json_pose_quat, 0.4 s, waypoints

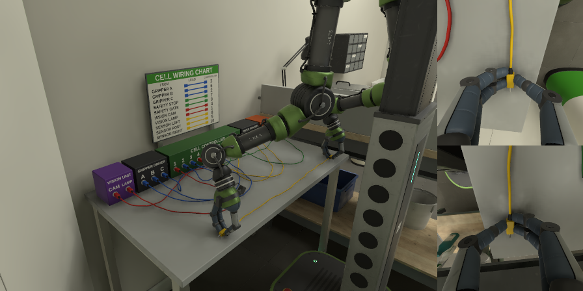R 195 -249 816, 7 -5 -100, 100 3 7, 7, tips 0 -13 144, 12 11 146, -12 11 146. L 194 510 817, 7 5 -100, -100 3 -7, 7, tips 0 13 144, 12 -12 146, -12 -11 146. Base. Camera -311 1035 1397, 65 -66 -38, -71 -70 -2
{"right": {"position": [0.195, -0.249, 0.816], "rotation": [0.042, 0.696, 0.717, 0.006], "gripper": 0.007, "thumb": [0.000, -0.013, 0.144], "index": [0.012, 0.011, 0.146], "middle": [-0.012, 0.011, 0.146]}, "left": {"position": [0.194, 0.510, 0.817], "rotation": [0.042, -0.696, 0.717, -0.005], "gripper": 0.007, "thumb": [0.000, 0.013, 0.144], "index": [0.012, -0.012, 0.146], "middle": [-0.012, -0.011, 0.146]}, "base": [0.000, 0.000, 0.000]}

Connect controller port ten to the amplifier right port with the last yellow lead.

{"right": {"position": [0.196, -0.247, 0.830], "rotation": [0.037, 0.699, 0.714, 0.002], "gripper": 0.000, "thumb": [0.000, -0.007, 0.142], "index": [0.012, 0.005, 0.144], "middle": [-0.012, 0.006, 0.144]}, "left": {"position": [0.194, 0.507, 0.830], "rotation": [0.042, -0.696, 0.716, -0.006], "gripper": 0.000, "thumb": [0.000, 0.007, 0.142], "index": [0.012, -0.006, 0.144], "middle": [-0.012, -0.005, 0.144]}, "base": [-0.001, 0.000, 0.000]}
